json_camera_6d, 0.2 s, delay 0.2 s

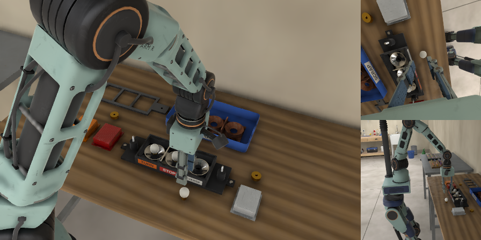R 14 129 874, -5 72 69, -38 63 -68, 37. Base. Camera 1660, 4 -73 -68
{"arm": {"position": [0.014, 0.129, 0.874], "rotation": [0.923, 0.296, -0.245, -0.382, 0.628, -0.678], "gripper": 0.037}, "base": [0.000, 0.000, 0.000]}

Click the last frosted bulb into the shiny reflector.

{"arm": {"position": [0.014, 0.158, 0.887], "rotation": [0.924, 0.293, -0.247, -0.380, 0.623, -0.684], "gripper": 0.037}, "base": [0.000, 0.000, 0.000]}
